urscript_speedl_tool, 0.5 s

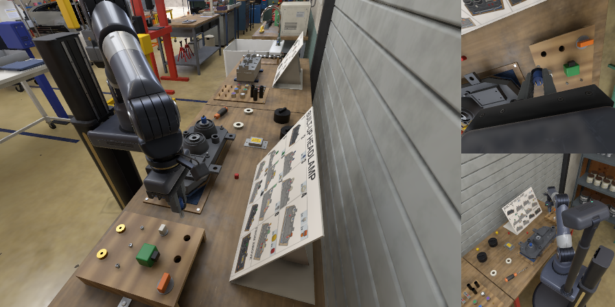R -133 396 317, 0 100 -1, -25 -1 -97, 20. Base. Camera 1417, -2 63 78, 100 3 0

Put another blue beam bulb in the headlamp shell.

speedl(in_tool([-0.081, -0.270, -0.066, 0.00, 0.00, 0.00]), a=5)
rq_move(255)
set_base([0.000, 0.000, 0.000])
